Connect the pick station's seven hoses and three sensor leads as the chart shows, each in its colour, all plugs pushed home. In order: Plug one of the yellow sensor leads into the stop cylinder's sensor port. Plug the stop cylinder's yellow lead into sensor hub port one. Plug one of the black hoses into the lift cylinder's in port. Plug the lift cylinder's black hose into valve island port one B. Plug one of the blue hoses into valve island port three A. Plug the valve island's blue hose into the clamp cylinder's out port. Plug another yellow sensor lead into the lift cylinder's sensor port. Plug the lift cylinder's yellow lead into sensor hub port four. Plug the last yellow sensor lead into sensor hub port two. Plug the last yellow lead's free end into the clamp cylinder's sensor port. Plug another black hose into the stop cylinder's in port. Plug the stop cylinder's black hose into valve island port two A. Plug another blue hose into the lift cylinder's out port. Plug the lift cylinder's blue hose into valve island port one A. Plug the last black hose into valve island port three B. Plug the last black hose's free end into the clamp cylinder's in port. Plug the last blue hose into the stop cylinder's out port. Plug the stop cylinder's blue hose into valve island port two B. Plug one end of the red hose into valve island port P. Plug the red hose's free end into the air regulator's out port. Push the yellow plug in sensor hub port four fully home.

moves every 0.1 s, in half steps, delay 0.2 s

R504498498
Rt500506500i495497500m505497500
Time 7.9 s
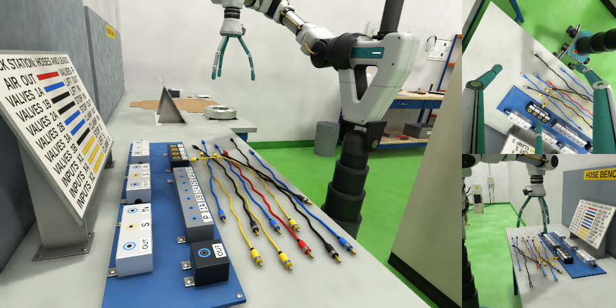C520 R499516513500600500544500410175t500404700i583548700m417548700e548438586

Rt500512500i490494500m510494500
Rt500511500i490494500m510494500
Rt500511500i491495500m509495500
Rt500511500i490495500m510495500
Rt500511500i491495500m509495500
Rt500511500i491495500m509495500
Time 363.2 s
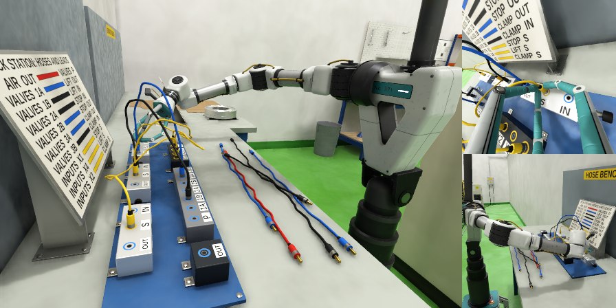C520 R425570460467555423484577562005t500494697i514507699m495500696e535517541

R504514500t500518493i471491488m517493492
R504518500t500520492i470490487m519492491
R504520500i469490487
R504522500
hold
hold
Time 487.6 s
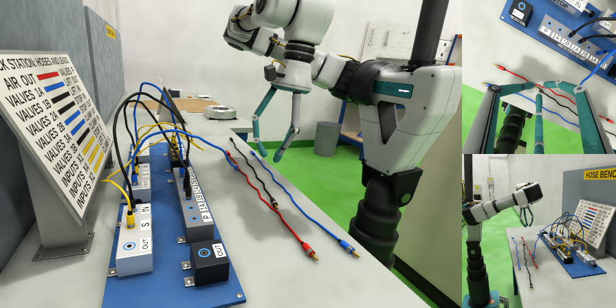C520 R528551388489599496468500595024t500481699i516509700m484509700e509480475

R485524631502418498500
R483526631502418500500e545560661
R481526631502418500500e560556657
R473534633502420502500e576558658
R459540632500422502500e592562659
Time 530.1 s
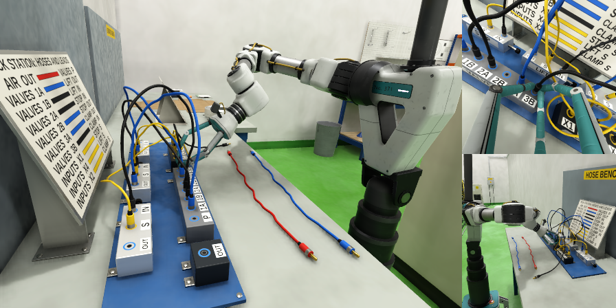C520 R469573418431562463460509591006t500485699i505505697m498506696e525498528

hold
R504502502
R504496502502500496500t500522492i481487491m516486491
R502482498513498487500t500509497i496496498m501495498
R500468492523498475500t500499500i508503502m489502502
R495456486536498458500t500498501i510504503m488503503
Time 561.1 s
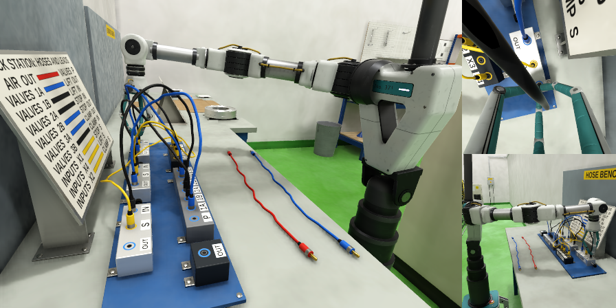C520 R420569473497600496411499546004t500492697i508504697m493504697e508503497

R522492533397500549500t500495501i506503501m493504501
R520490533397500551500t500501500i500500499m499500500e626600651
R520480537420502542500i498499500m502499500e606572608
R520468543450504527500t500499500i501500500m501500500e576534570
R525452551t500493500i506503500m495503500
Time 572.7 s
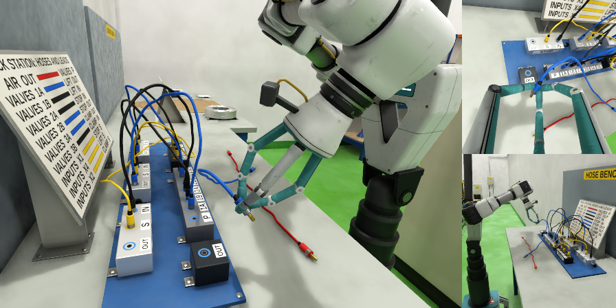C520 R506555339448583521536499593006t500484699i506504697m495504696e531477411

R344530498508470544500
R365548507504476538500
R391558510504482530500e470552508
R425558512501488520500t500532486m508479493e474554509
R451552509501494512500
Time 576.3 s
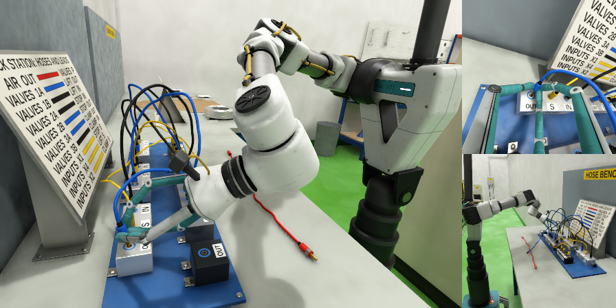C520 R461571339417555509511500599007t500483698i506504697m495503697e524492413

Ri498486497m500487497
R508504498500500498500t500523492i498487497
Rt500522492i499487497m500487497
hold
Rm500488497
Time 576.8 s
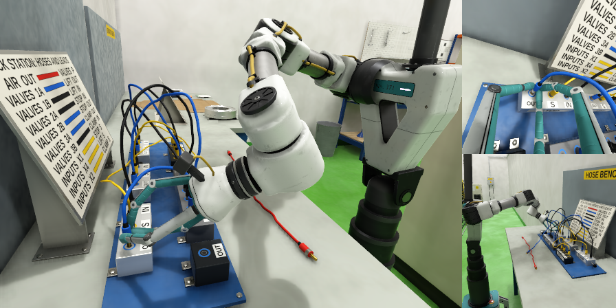C520 R462571339417555509511500599008t500483698i506504697m495504697e524492412

hold
hold
Ri498487497
Rt500532487i491483494m507483494
R506504500500500494500t500542480i479476486m520476486
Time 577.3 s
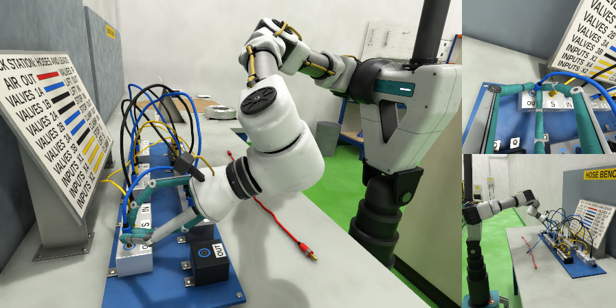C520 R462571339417555509511500599008t500483698i507504697m495504697e524492412

R508506500500500492500t500543479i479475485m520475485
R506508500501500488500t500536483
R506510498501498488500m518474485
R508510498499498488500t500536484i481473486
R508510498499498488500
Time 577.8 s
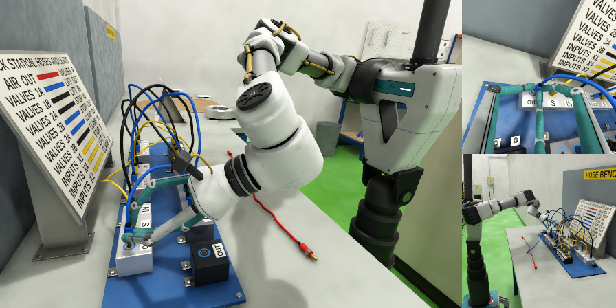C520 R463571339419558510511500599006t500485697i505505697m496505697e523492413

Ri482473486m516474486
R508506498500500494500
Ri483473487m514473487
hold
hold
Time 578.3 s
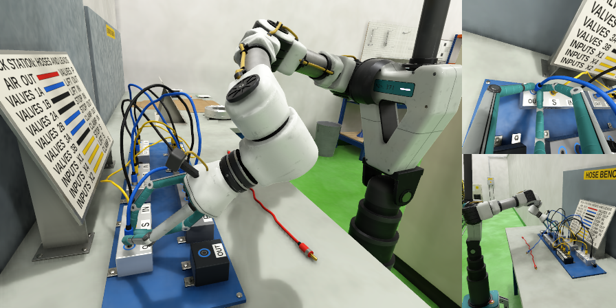C520 R463572339422562509511500599006t500485697i506505697m496505697e522492415

Ri484472487m513473487e502502496
R508508498e515480489
Ri485472488m512472488e527464477
Re540450468
hold
R508506498e550452463
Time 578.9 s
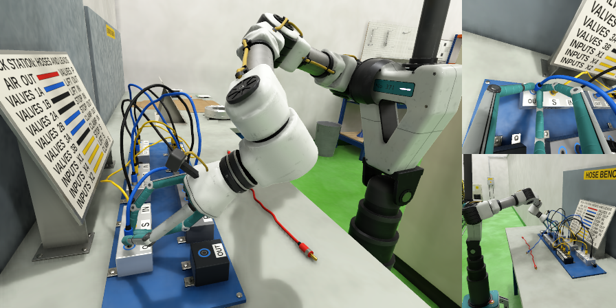C520 R463572339422561509511500599006t500484697i506504697m497504697e524489413

Rt500535485i483476488m512476488e556454457
R508502498t500518494i491489495m507490495
R508496498t500499500i499500500m499500500
R502486498499500486500i501500500m499500500
R496472496498500472500m499500500
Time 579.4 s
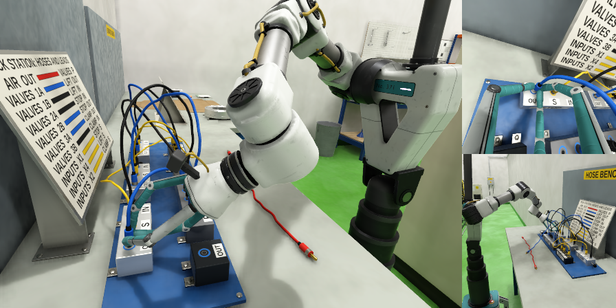C520 R463573338422561509511500599007t500484698i507505697m497505697e534479406

R488460493497496452500
R482454495495488436500
R478460497496478426500
R478470501498466424500t500501500i500497499
R480482503502460428500t500502500m502499499
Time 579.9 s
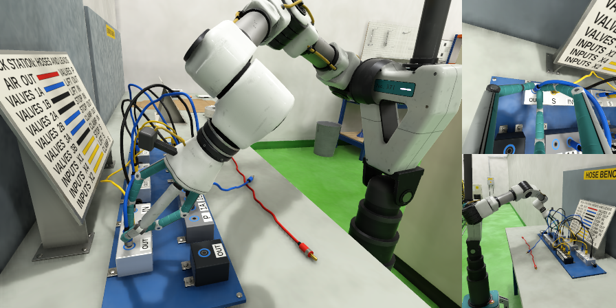C520 R463569337441580506508499600010t500483697i507506697m495505697e528478413

R482488501503460436500t500503500i501496499
R488494499503468452500t500504500
R496498498502478468500
R502498498503486480500t500501500i501497500
R504512508505492484500m501500500
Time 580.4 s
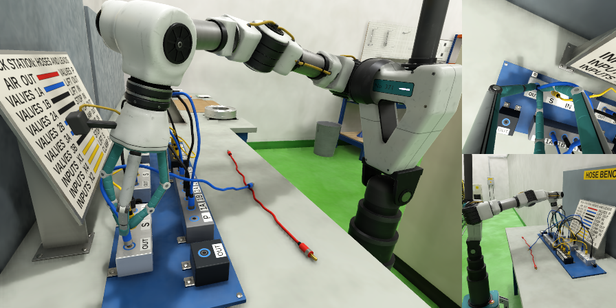C520 R461567337481598498484499599006t500487697i506505697m495505697e521492417

R501518514507496486500e531556450
R502508508503494488500e533562454
R504492496500492494500e528556461
R505490490e521544475
Rt500502500
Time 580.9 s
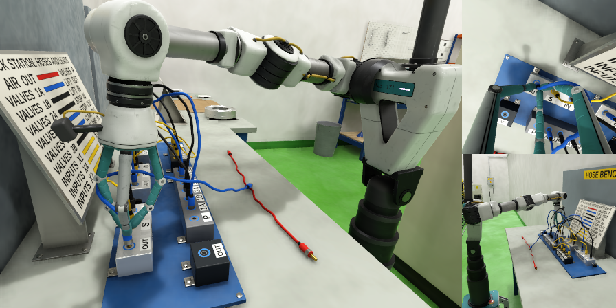C520 R462568338492600499479499598007t500486697i508504697m496505697e525501409

hold
hold
hold
Ri499496499
hold
hold
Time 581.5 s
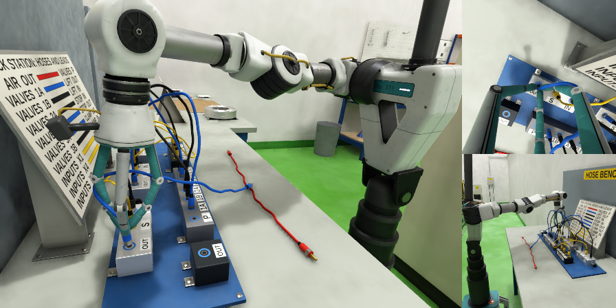C520 R461567337492600498476500597006t500488697i507505698m496505697e528507405

R506502500500500502500e498496504
R506504498t500498502i504499501m497499502e498492506
R506504498t500500502i504501502m498498502e496492508
Ri504501502m499498502
Rt500504501m500497502
R506506500500500500500t500505500
Rt500505500m501496501
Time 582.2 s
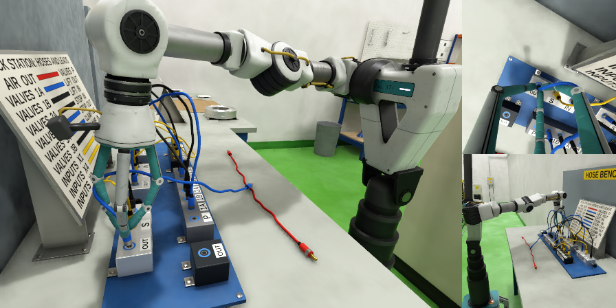C520 R461567336491600498476500597008t500488699i509507699m495506698e527505406

Rt500501499m502495500
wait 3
Rt500499500
hold
Rt500506498i493494497m505493497
Rt500521491i474484487m523482487
Rt500534483i459475474m539474474
Rt500537480i454472469m545471468
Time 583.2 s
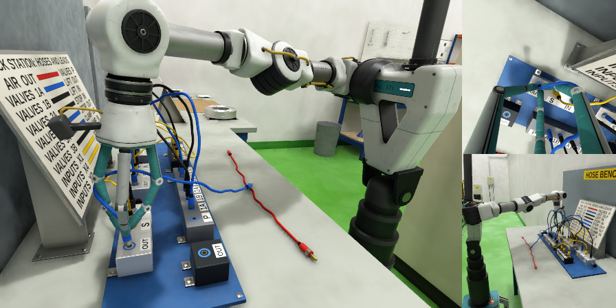C520 R462567337491600498476500597005t500491699i509506699m497506699e527505406

hold
R504506502500500500500e494492508
R506506502e491482514
R506510502
R506514502
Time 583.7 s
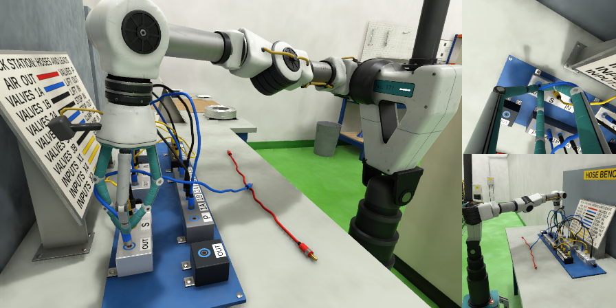C520 R462567337491600498476499597002t500493697i508506699m497506698e527504406

hold
hold
hold
hold
R504508500
